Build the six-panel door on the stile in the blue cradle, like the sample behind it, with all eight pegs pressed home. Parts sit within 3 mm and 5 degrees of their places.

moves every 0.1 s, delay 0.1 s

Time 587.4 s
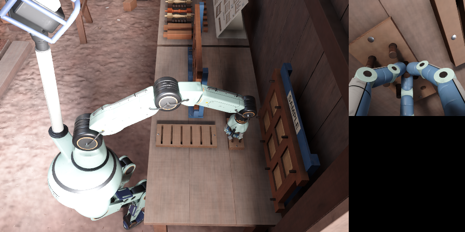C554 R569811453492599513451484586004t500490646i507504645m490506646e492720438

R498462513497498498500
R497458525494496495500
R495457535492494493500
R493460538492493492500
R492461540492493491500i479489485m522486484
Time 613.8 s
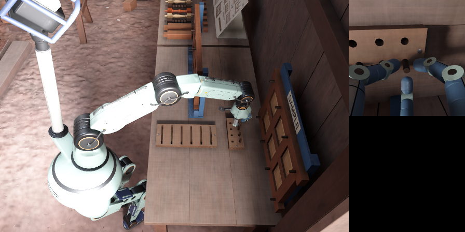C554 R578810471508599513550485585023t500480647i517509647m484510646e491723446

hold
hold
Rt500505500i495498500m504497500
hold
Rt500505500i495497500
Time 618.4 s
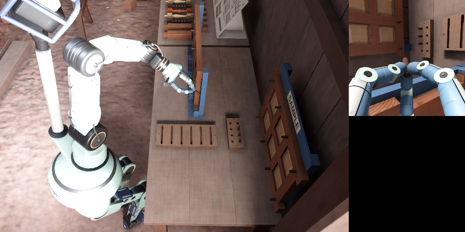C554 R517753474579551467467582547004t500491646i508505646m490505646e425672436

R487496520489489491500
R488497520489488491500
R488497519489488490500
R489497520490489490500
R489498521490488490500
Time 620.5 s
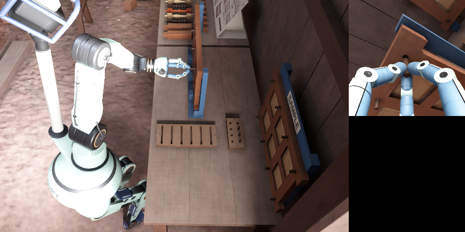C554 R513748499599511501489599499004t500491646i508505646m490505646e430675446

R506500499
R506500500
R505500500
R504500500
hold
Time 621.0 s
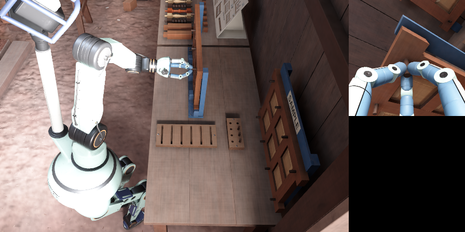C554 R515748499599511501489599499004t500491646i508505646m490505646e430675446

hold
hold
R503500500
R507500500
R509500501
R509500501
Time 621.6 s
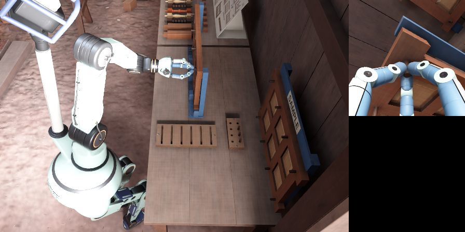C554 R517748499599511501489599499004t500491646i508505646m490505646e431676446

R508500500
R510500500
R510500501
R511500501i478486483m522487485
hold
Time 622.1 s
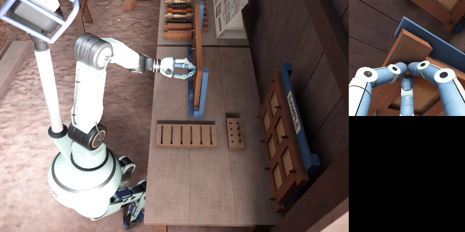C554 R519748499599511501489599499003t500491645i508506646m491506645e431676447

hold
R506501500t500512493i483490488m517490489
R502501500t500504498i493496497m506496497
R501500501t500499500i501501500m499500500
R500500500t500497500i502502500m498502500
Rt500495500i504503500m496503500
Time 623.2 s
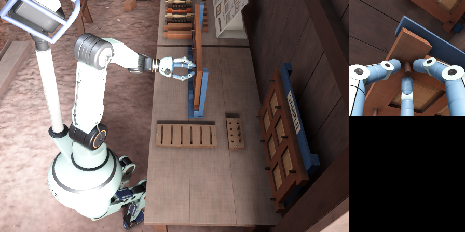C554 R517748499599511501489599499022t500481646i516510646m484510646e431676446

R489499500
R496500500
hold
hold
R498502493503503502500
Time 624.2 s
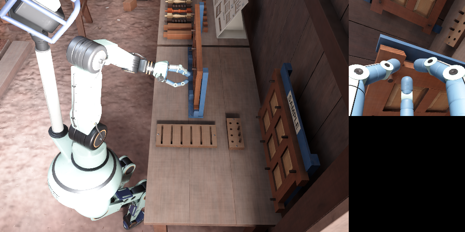C554 R512751488596524490477596515023t500480646i517510646m484510646e427673440

R511510474510514510500
R513510475510514510500
R515509477510513509500
R517509477510513508500
R519508478511514508500
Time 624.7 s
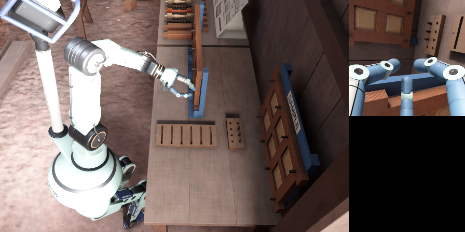C554 R518757474586544473468586539023t500480646i517510646m484510646e426673437

R519508480511514508500
R520508482511513507500
R522508482511513507500
R522509484512513507500
R522509486512513506500
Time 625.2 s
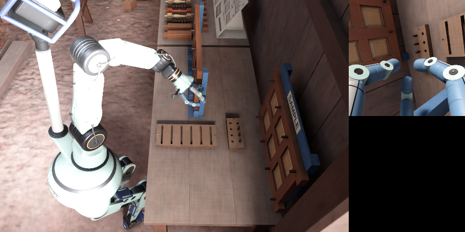C554 R529763463570562464470570564023t500480646i517510646m484510646e430674439

R522510488512513506500
R522512490512513506500
R523513492512513506500
R523513494512513506500
R523514496512513506500
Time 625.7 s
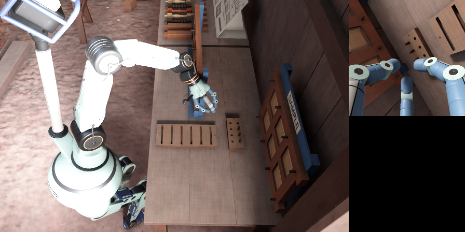C554 R541770457552578465482550584023t500480646i517510646m484510646e440677443

R523515498512513505500
R523515500512513505500
R523514501512514505500
R523514501512514505500
R523514502512513505500
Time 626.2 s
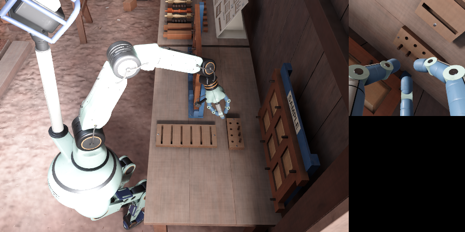C554 R553778457535589472502529596023t500480646i517510646m484510646e455685446

R523513502513513505500
R523513502513513505500
R523513503513513505500
R522513504512513505500
R522513504513513505500
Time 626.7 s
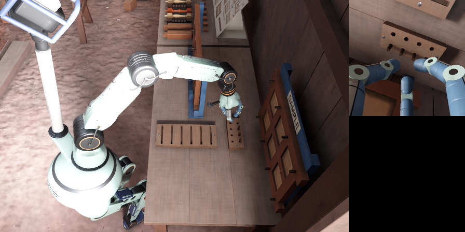C554 R565785459520597487524507597023t500480646i517510646m484510646e471696446

R522514504514512505500
R521515504514511505500
R520517503513511505500
R516522503511509504500
R511526502509506503500
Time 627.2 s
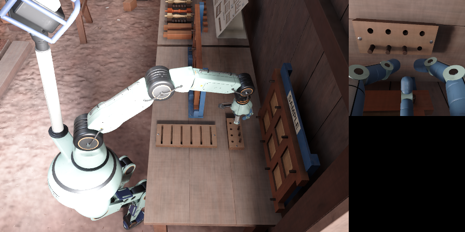C554 R576794462510599508546489588023t500480646i517510646m484510646e485711443

R506524501505503502500
R502518500
R500510500
hold
hold
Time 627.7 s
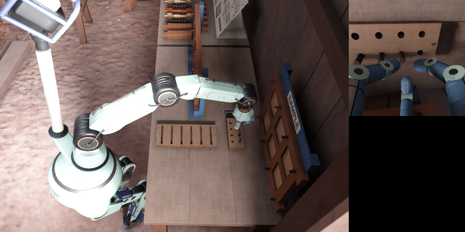C554 R578803463507599514549485586023t500480646i517510646m484510646e490719441

hold
R499505498
R499510497499501500500
R499514498
R500515500
R500512500
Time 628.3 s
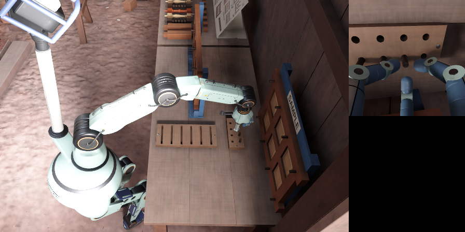C554 R578807462507599513550485585023t500480646i517510646m484510646e491719442

R500508499
R500504500
hold
R500500500
Rt500504500i497498500m504498500
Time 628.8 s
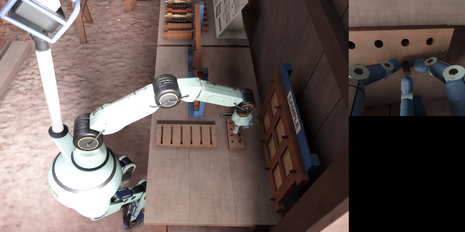C554 R578811462507599513550485585023t500480646i517510646m484510646e492721442

hold
Rt500504500i497498500m504498500
Rt500504500i496498500m504497500
Rt500504500i497498500m504497500
Rt500504500i496498500m504497500
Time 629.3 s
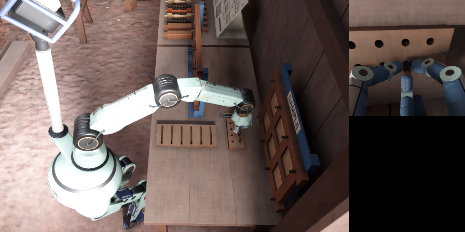C554 R578811462508599513550485585013t500486646i513508646m488507647e491721442

Rt500504500i496498500m504498500
Rt500505500i496498500m505498500
Rt500503498i496497497m505497497
Rt500510494i487492491m514492490
Rt500516490i478487484m522487483
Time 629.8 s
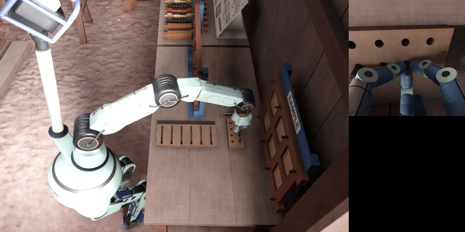C554 R578811462508599513550485585006t500489647i511506647m491505647e491721442

Rt500518489i477487484m522487483
Rm521488484
Rt500517490
Ri478487484m521489485
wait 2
R500487500
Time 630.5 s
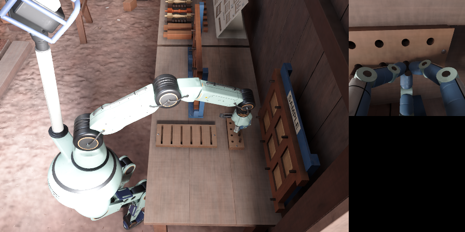C554 R578811462508599513550485585004t500490646i510506646m493504645e491721442

R498475499499499499500
R490472494494497496500
R481476490489494493500
R474483489487492491500
R470491489486490492500
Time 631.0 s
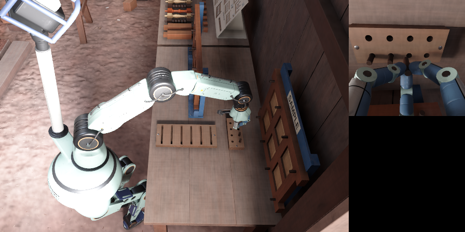C554 R574800459513599505545490589004t500490646i510506646m493504645e484710443

R469495490486489493500
R468497493487488493500
R467498495488487493500
R466499498488486494500
R466500500488486496500
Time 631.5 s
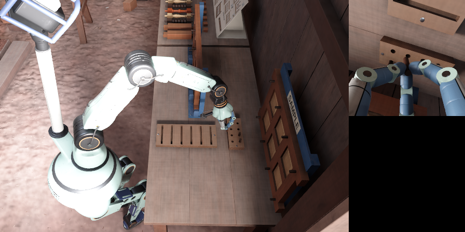C554 R558797454530595486524506597004t500490645i510506646m493504645e467692445

R468501502489486496500
R471501505488486496500
R473501507488486497500
R477502509487486497500
R480503511486487496500
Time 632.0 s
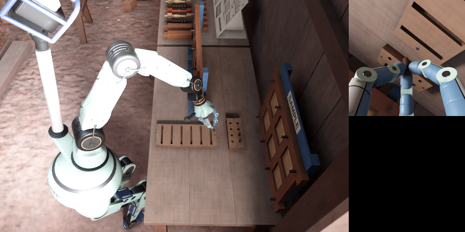C554 R541797455543587476499526596004t500490645i510506646m493504645e453684446

R482503514486488495500
R483503516487488494500
R483503517486488494500
R482504518486488494500i479486484m521490485
R481505518487488494500
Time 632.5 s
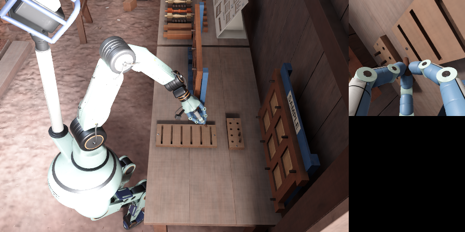C554 R531798462558575467481551584004t500490645i510506646m493504645e449684452

R480505518487488494500
R480506518487488493500
R481506518488488493500
R481506519487487494500
R482506518487487494500
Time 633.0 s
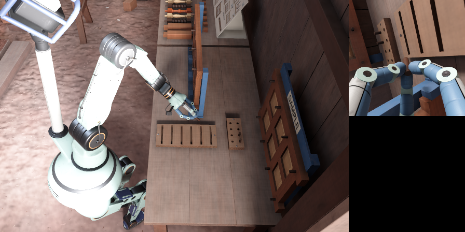C554 R521800472574558466472572563004t500490646i510506646m493504645e448687461

R483507519487487493500
R484508519488488493500
R486508520488488493500
R486508520487488493500
R487509521487488493500
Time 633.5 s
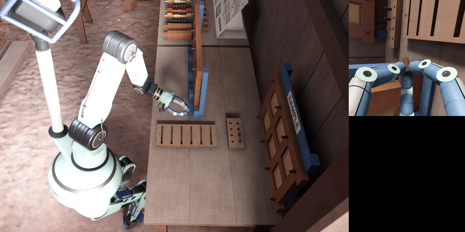C554 R512803483588541474470588537004t500490646i510506646m493504645e448695474

R488510521488487493500
R488511522488487492500
R490511521488488492500
R498511519490489493500
R506509515492491495500
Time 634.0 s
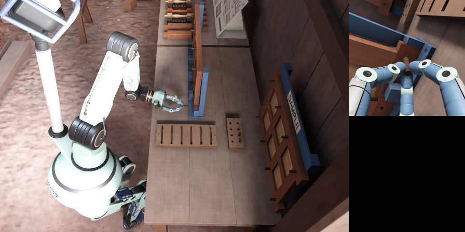C554 R506808495597523488478597508004t500490645i510506646m493504645e447708489

R512505508495495497500t501517490i478486483m520490486
R514502502
R510500500
hold
hold
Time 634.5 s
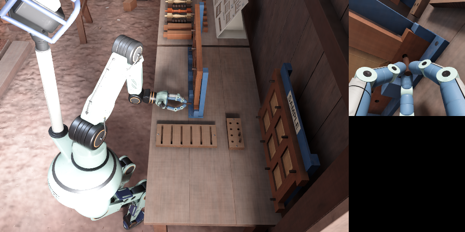C554 R511811499598517494483598499004t500490646i510506646m493504645e451713491

hold
R501501499500499498500
R503503499500497496500
R504504500501496496500
R504502500
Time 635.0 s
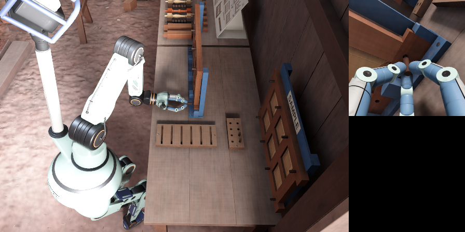C554 R512811499599514497486599499004t500490646i510506646m493504645e452715492

R504500499500500499500
R505500500
R505501500
R505500500
R506500500
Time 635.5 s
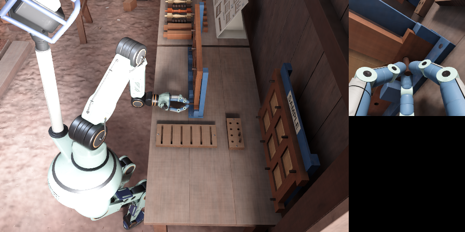C554 R514812499599512498488599499004t500490646i510506646m493504645e454717492

hold
hold
R500500500
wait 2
R503500500
R507500500t501517490m519490486
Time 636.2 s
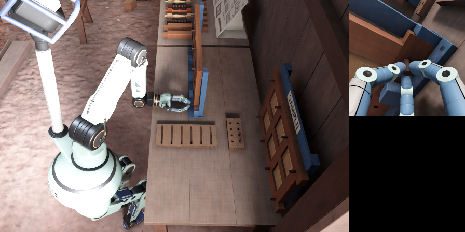C554 R516812499599512498488599499004t500490646i510506646m493504645e455717491

R509500500t501517490
R509500500t501517490
R508500500t501517489
R509500500t501517490m519490487
R511500500t501516490
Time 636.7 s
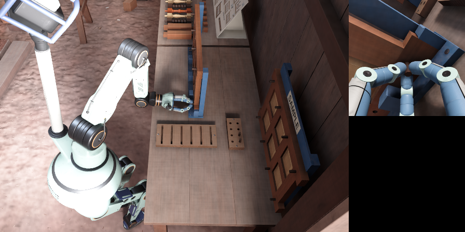C554 R519812499599512498488599499003t500491645i510506645m493504645e456717490

R511500500i478487485m521488484
hold
R510501500
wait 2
R505501499t500512494i482489489m516490489
R501500499t500505498i493495497m507496497
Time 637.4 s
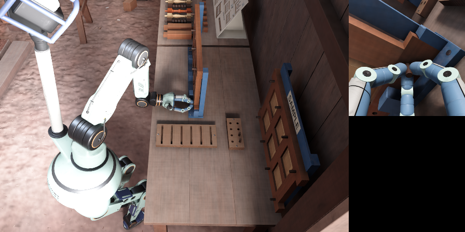C554 R520812499599512498487599499003t500492644i510507645m494504644e457717490

R500500500t500499500i501500500m499500500
R499501500t500497500i502501500m498502500
Rt500496499i504502499m496502499
R500500499t500497499
R496499499i502501500
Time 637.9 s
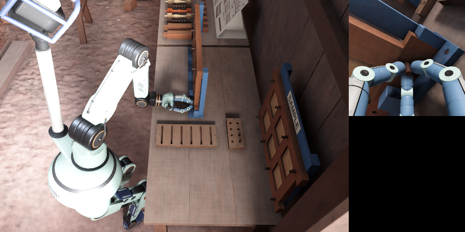C554 R519812499599512498488599499009t500488645i513508646m491505645e456717490

R491499500t500498501m497502501
R486499501t500497502i501500501m496503502
R483498500t500496502i501500501m495503502
R488498500i502500501
Rt500497501m497501501
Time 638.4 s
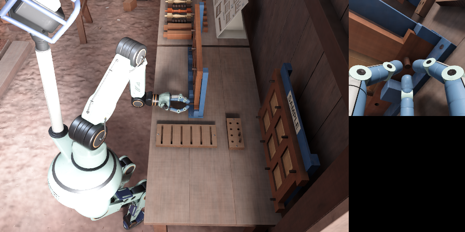C554 R513811499599512498488599499017t500484646i515509646m486508646e453717492

hold
hold
R498495496502502503500
R497490490505505506500
R498486482507509509500
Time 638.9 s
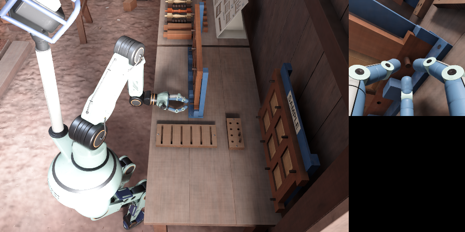C554 R512810498599515496485599502022t500481647i516509647m484509646e452715491

R500485477508511511500
R504487475509513511500
R507490474508514511500
R511491474508514511500
R512492474509514510500
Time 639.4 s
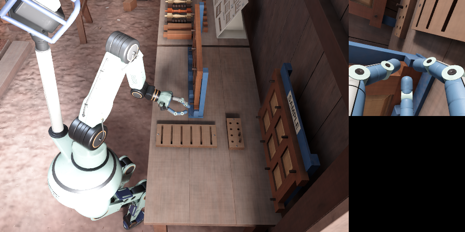C554 R513804485591536479468592522022t500481647i516509647m484509646e449698477

R514493474509514509500
R516493475509514509500
R518493475510514509500
R520492475510514509500
R521492476511514508500
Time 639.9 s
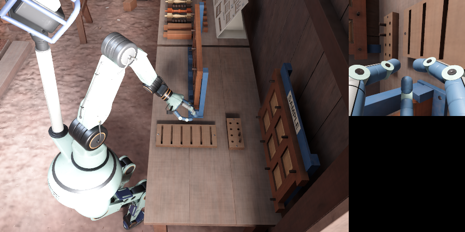C554 R522800470575556465462580546022t500481647i516509647m484509646e449688463

R521491477512513507500
R520491477512512507500
R520492478513512507500
R520493480513513506500
R519494483513513505500
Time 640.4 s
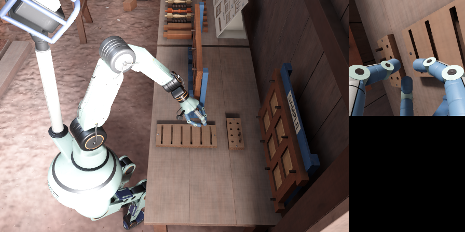C554 R532797458557574464467561572022t500481647i516509647m484509646e449684451

R518496486513513504500
R518497488513513504500
R520498489512513503500
R521499491512514503500
R521500493512515503500
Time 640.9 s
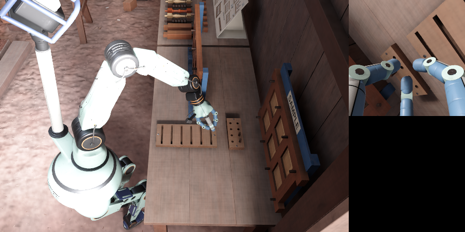C554 R543795451543585470484540590022t500481647i516509647m484509646e453684447

R522501494512515503500
R523501496511515503500
R525500497511515504500
R526500499511515504500
R526500500511515504500
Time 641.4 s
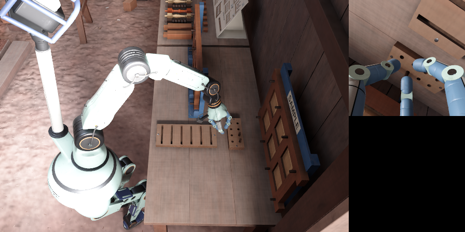C554 R555795449529593479509519598022t500481647i516509647m484509646e463690445

R526499501511515504500
R526498502512514505500
R525498503513513505500
R525499504513512505500
R524500505514511506500
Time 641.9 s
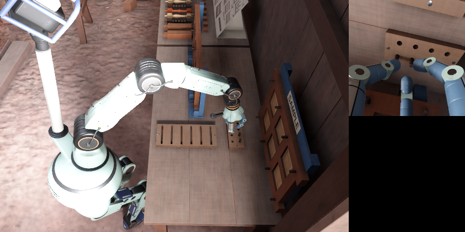C554 R569795451516598494534500594022t500481647i516509647m484509646e477701442

R523502505514510506500
R518510504512508504500
R512517503509506503500
R506519502505503502500
R503517501
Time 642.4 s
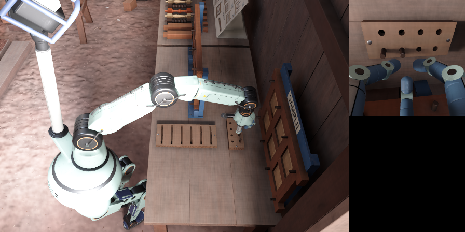C554 R578800454508599513549485586022t500481647i516509647m484509646e489715438

R500510500
hold
hold
hold
R499505498
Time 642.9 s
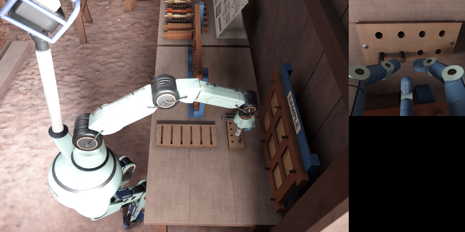C554 R578803454508599513549485586022t500481647i516509647m484509646e490717438

R499510497
R499513498500501500500
R500514499
R500512500
R500508500
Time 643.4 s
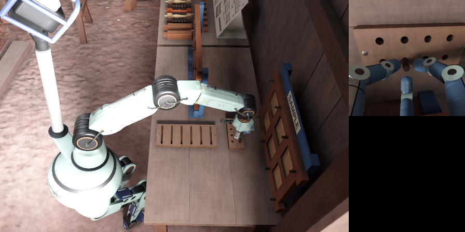C554 R578809453508599513550485585022t500481647i516509647m484509646e491718437

R500504500
hold
Rt500505500i496498500m504498500
hold
Rt500505500i496498500m504498500
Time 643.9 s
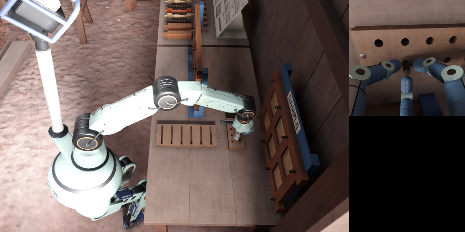C554 R578811453508599513550485585019t500483647i515509647m485509647e491719438

Rt500505500i495498500m504497500
Rt500505500i496498500m504497500
Rt500505500i495497500m504497500
Rt500501500i497498500m505497500
R500501500t500507497i491495495m509495495
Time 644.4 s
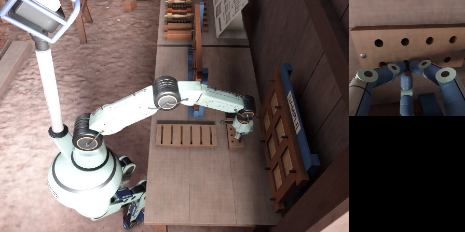C554 R578811453508599513550485585008t500489647i511506648m489506647e491719438

Rt500514492i482490488m517490488
Rt500520487i476486481m524487481
Rt500519488m523488482
Rm522489483
Rt500517490m522489484
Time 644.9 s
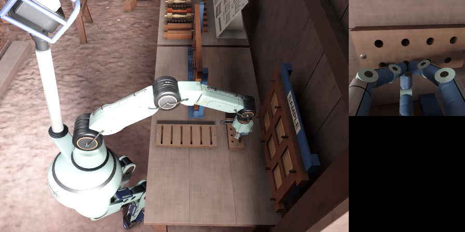C554 R578811453508599513550485585003t500491646i509505646m491504646e491719438

Ri477487483
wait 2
R500487500
R498474501499499500500
R485466502494498498500
R471465505489496496500
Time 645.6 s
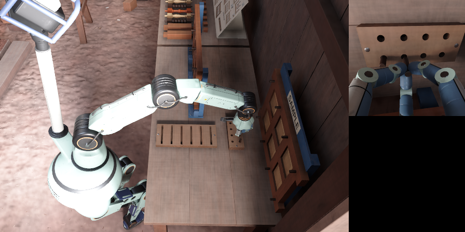C554 R577804453508599512549486586004t500491646i509505646m491504646e490717438

R460468507487493495500
R454476507486491496500
R451482508485490496500i477486482m523490484
R450487510486489495500
R450491511488487496500
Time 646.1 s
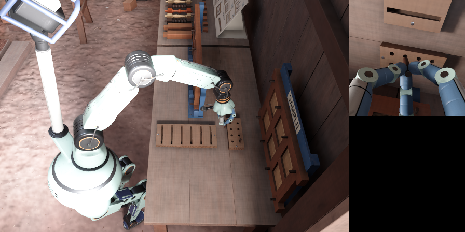C554 R554790456518598489535504594004t500491646i509505646m491504646e468693444

R451494512488486497500
R454497515489486498500
R457499518490486498500
R461501520490485498500
R465503523489485499500
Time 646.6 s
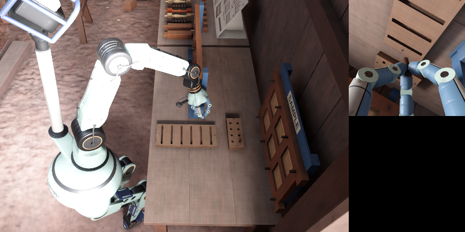C554 R529787463530592476510522597004t500491646i509505646m491504646e448681446

R470504526489486499500
R475505528489486498500
R479505532489486497500
R483505534489487497500
R486505537489487496500
